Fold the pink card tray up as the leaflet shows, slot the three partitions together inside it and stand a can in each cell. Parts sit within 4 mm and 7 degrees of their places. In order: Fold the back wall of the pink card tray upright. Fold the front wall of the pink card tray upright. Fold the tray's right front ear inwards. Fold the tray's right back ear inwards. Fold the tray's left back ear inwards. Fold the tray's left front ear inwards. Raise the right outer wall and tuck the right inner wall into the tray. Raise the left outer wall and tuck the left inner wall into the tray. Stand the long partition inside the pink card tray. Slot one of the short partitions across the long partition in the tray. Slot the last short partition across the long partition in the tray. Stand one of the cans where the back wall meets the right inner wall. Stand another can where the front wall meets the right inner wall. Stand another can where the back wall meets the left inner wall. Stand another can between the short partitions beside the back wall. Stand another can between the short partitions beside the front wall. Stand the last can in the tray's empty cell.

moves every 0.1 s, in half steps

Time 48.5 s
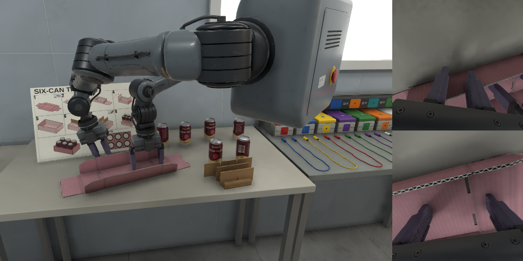C521 R455626477500600500591500541094e512529512 L415617477528596504595472512032e437521420

L523512458e468502440
L522518460e478512447
L521522464
L516524471
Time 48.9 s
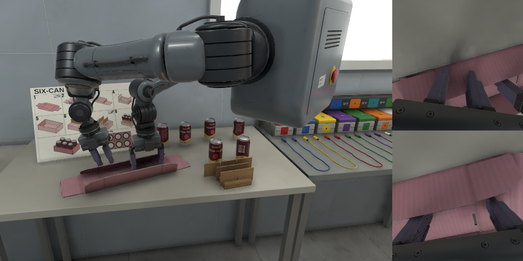C521 R455626477501600500591500541094e512529512 L418620471528596504595472512031e432522409

L514522477
L514524477
L511522480
L506508493
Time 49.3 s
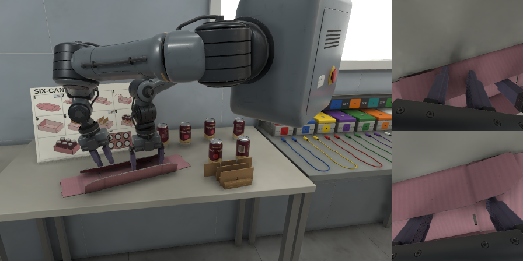C521 R455626477501600500591500541094e512529512 L418620471528596505595472512032e431523407

L498492510
L486484530
L479484544
L480492547
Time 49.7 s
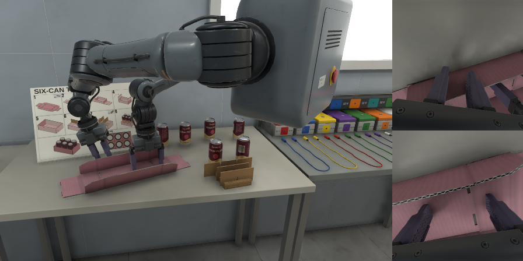C521 R455626477500600500591500541094e512529512 L415617476528596503595471512032e436522418

L480498540500498502500
L465504526498492508500
L448508510497484514500
L438514491496478517500
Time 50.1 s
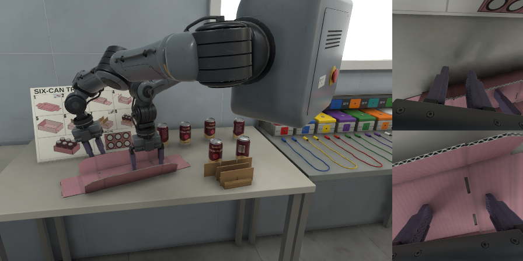C521 R455626477500600500591500541094e512529512 L405618482521598504595478521032e447527432

L437522478495476519500
L437526470495474519500
L440526466495474519500
L448524468494478517500e491510485
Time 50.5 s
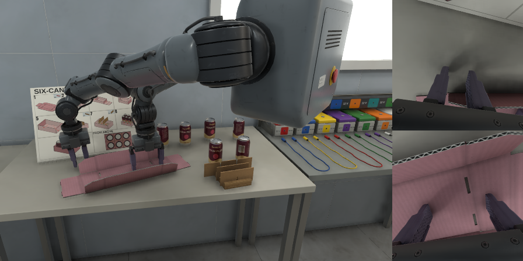C521 R455626477500600500591500541094e512529512 L391623475507600502592493539032e447531431

L459518475495482513500e494510490
L477510486498490508500
L495506497
hold
hold
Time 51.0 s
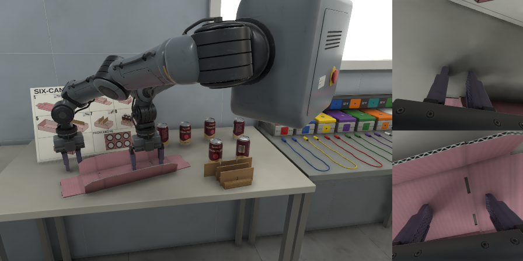C521 R455626477500600500591500541094e512529512 L387625472502600501589498545032e446533429

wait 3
L504502501
hold
L502502500
hold
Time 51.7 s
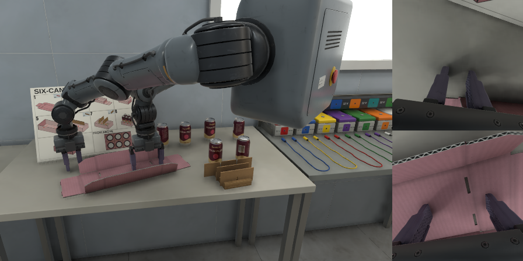C521 R455626477500600500591500541094e512529512 L387625473502600501589498545032e446533429

hold
L510504484500498500500e477484478
L519506472498496500500e450464444
L520498468e442464426
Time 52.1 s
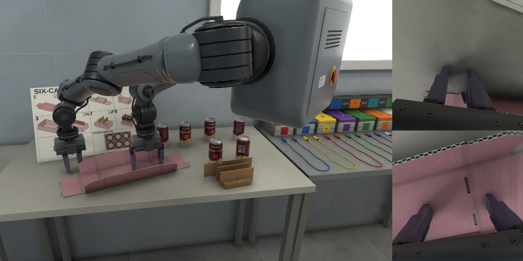C521 R455626477500600500591500541094e512529512 L389626469502600500589498546032e441529423

L529498466
L538498454502498499500
L550500449
L558500457
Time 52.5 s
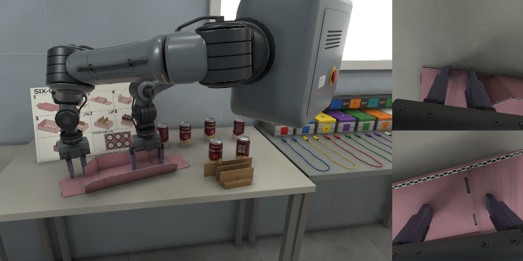C521 R455626477500600500591500541094e512529512 L398625459502600501588498547032e429524402

L566502475
L567502494
L563504514
L550504531
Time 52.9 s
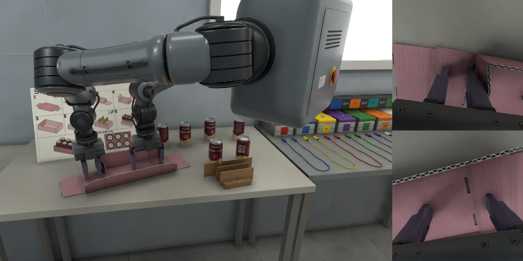C521 R455626477500600500591500541094e512529512 L411625459502600501588498547032e427523394

hold
L494502490
L467500459
L452500447
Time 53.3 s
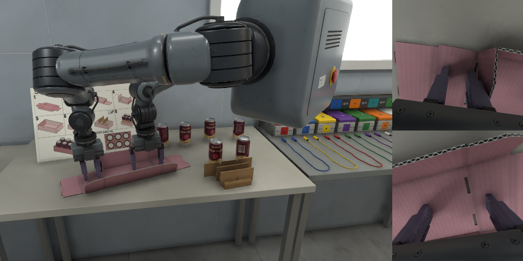C521 R455626477500600500591500541094e512529512 L407625455502600501588498547032e427523393

L455502433
L467502411
L486500398
L511500400
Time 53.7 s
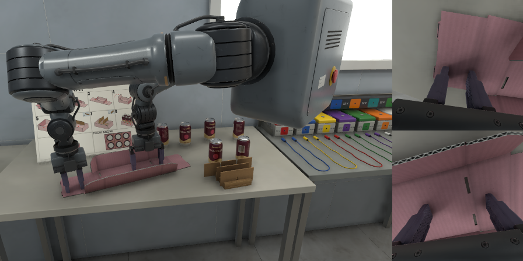C521 R455626477500600500591500541094e512529512 L402625436502600501588498547032e425522377

L533502409
L549502420
L549502454
L533502506
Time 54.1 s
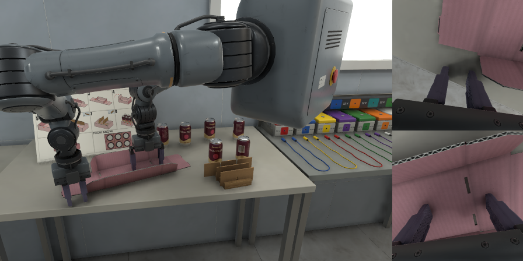C521 R455626477500600500591500541094e512529512 L411625422502600501588498547032e426521359

L515502549
L493500568
L486500573
L498500574
